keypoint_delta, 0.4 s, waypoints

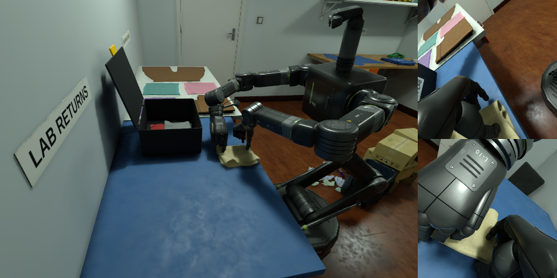R 87 547 808, 4 100 -5, 18 -6 -98, 31, tips 15 15 124, 15 78 126, 7 43 74, -10 40 66, -22 39 60. L 198 547 836, 7 100 -6, 18 -7 -98, 31, tips 15 -15 124, 15 -78 125, 6 -44 74, -10 -40 66, -21 -39 60. Base. Camera 577, 3 53 84, 100 -5 0

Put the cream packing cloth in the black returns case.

R500514500498501505500501496t500500500i500500500m500500500r500500499l500500499 L501515499499500505500499496t500500500i500499500m500500500r500500500l500500499 B500500500
